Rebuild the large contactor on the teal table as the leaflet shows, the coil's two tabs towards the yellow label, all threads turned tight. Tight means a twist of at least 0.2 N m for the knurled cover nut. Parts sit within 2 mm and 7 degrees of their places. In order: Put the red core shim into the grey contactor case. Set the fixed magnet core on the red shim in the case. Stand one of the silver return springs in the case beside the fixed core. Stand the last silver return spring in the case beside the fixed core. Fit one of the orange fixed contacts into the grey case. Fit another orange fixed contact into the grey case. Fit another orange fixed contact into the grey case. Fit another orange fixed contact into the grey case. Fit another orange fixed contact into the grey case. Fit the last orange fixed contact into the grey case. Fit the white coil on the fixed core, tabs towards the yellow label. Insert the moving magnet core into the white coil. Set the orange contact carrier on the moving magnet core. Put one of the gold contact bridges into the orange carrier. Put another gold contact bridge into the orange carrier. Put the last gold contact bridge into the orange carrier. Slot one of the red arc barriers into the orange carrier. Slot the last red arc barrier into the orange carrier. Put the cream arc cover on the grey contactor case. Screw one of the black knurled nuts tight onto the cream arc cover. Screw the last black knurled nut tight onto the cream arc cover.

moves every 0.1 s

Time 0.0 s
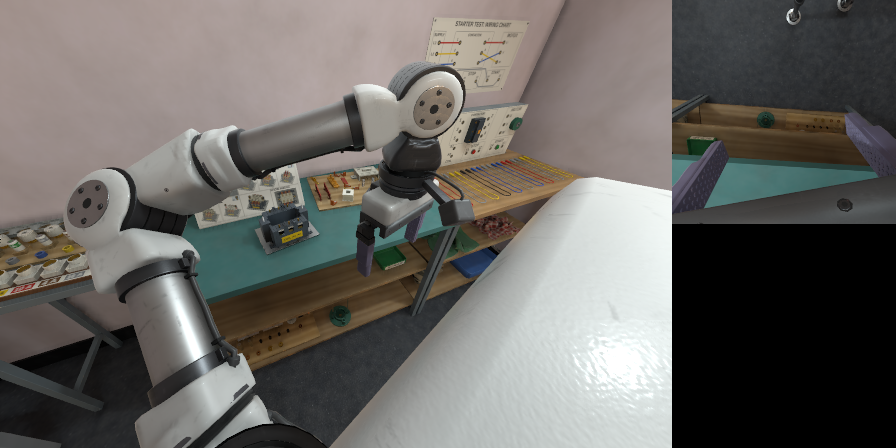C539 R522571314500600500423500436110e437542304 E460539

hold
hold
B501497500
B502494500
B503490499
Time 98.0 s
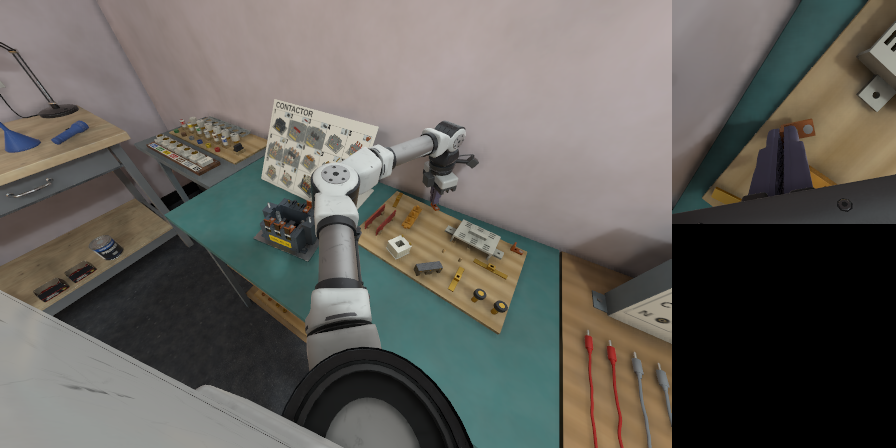C547 R583623390518598503522499402003e499569335 E520547

R478475494500506500500
R465479491500508500500
R456482488499508501500
R450485487499508501500
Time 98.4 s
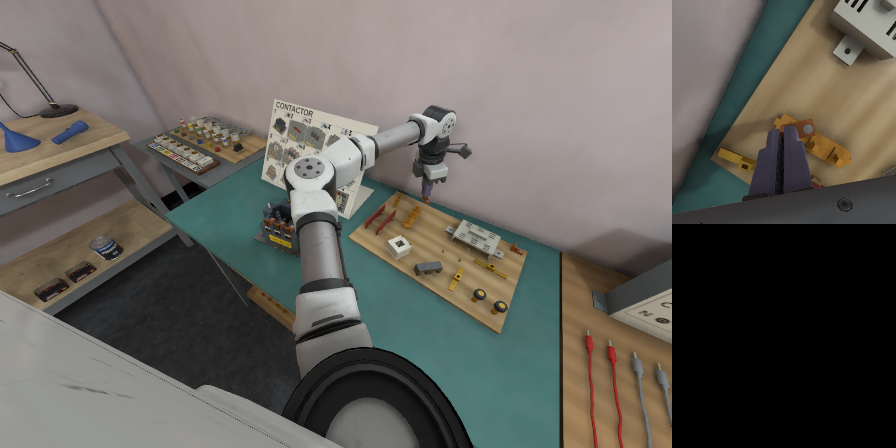C547 R572614387519598502513500401003e486565332 E520547

R448488487499509500500
R447491488500509500500
R447492489500508501500
R447492490499508501500
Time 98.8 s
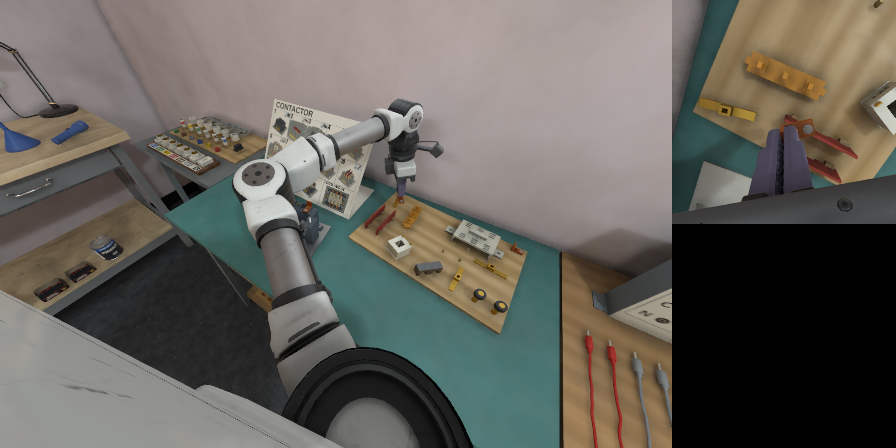C547 R547609381518598500499500400003e467563325 E520547

R446493491499508500500
R446494493499508500500
R446495495500508500500
R446495496500509501500
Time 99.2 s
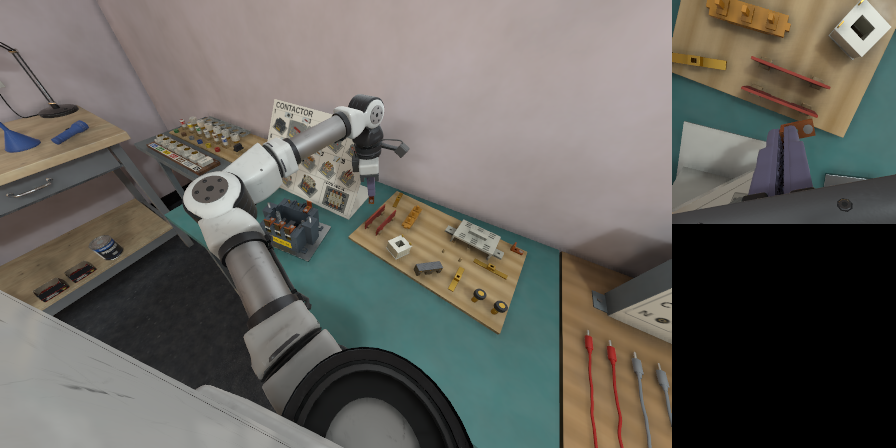C547 R524606378518598498487500401003e451563316 E520547

R445495497500509501500
R445496499499508500500
R445497501499508500500
R446498502500508500500
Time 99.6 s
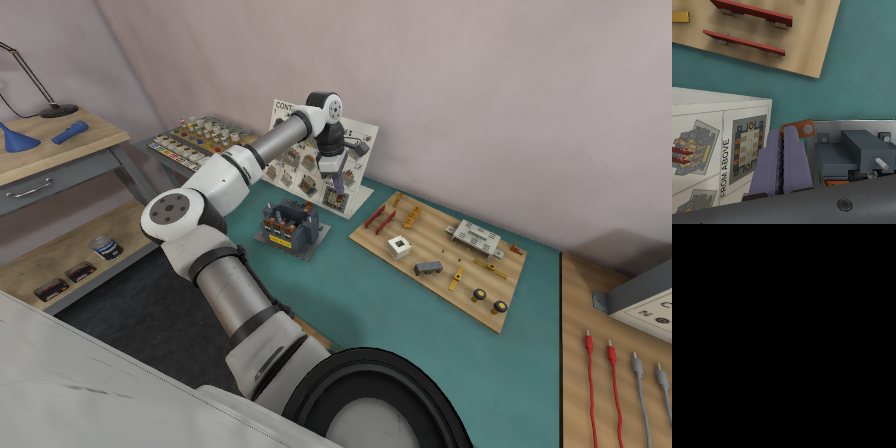C547 R501604378518598495475500403003e441565307 E520547

R448498502500508501500
R452499502500508501500
R457501503500508500500
R465504503500507500500
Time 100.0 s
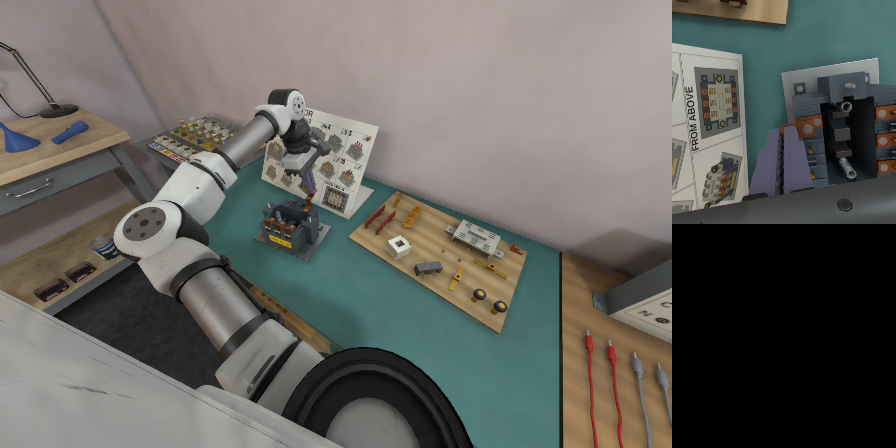C547 R482604379517598494465500406003e436566302 E520547

R474507502500506500500
R484510501500504500500
R493512500500502500500
R499510500
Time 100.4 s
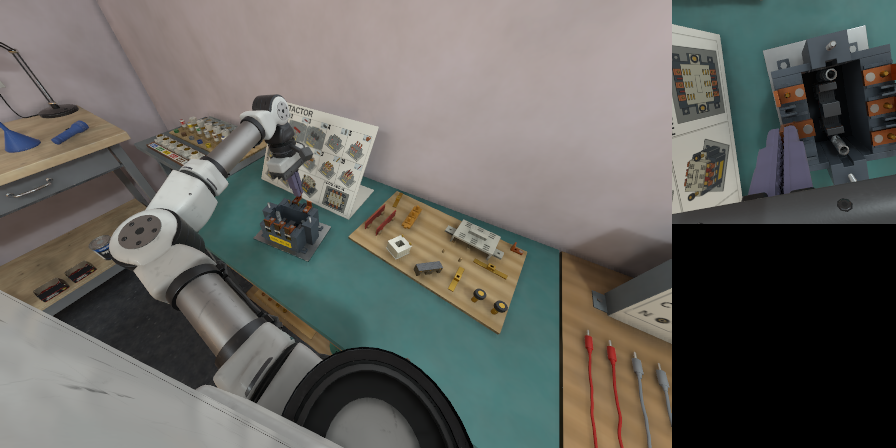C547 R472608380517598492457500410003e434568300 E520547

hold
R500501500
hold
hold
R501501501
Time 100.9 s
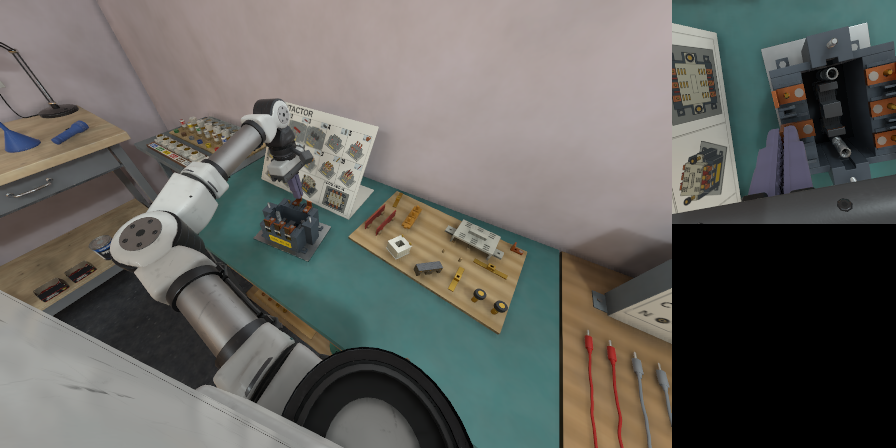C547 R472609380517598492457500410003e434569300 E520547

R501503501
R500504500
hold
R500502500
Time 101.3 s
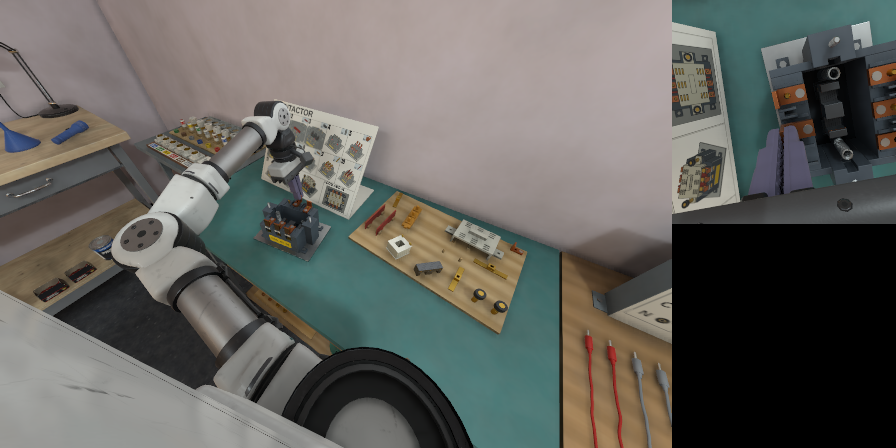C547 R472610380517598492457500410003e434569300 E520547

R500502500
R500503500
R500503500
R500504500
